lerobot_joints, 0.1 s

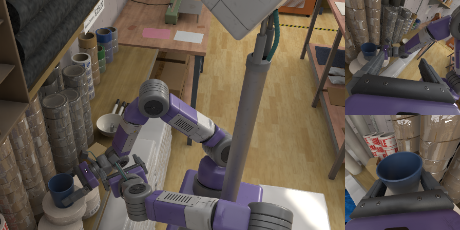R joints -37 52 -27 119 145 58 13, 526 98 188, 64 71 -29, 75 -67 0, 83. L joints -11 -34 -14 144 46 41 99, 295 112 410, 55 -73 -40, -74 -65 17, 94. Torso joints 377. Camera -26 795 1224, 19 -75 -63, -96 -28 4
{"right_j1.pos": -36.6, "right_j2.pos": 51.8, "right_j3.pos": -26.9, "right_j4.pos": 119.2, "right_j5.pos": 144.7, "right_j6.pos": 58.3, "right_j7.pos": 12.6, "right_grip.pos": 89, "left_j1.pos": -10.8, "left_j2.pos": -34.2, "left_j3.pos": -13.9, "left_j4.pos": 144.5, "left_j5.pos": 46.4, "left_j6.pos": 40.7, "left_j7.pos": 98.5, "left_grip.pos": 100, "t1.pos": 377.2}

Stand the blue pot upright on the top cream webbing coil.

{"right_j1.pos": -36.3, "right_j2.pos": 52.4, "right_j3.pos": -26.7, "right_j4.pos": 118.8, "right_j5.pos": 144.6, "right_j6.pos": 58.2, "right_j7.pos": 12.8, "right_grip.pos": 100, "left_j1.pos": -10.8, "left_j2.pos": -34.0, "left_j3.pos": -14.0, "left_j4.pos": 144.4, "left_j5.pos": 46.4, "left_j6.pos": 40.7, "left_j7.pos": 98.4, "left_grip.pos": 100, "t1.pos": 377.1}
